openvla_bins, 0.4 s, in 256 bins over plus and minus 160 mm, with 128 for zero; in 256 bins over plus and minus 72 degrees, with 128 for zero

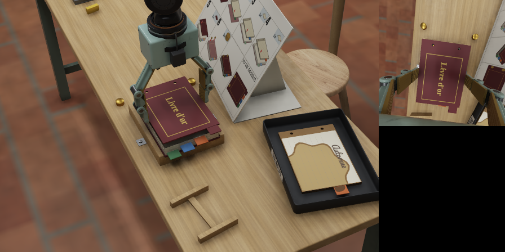R -37 -50 1590, 5 73 69, 91 -32 27, 149. Camera 1130, -5 -73 -68

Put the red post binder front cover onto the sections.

128 133 132 128 128 128 199
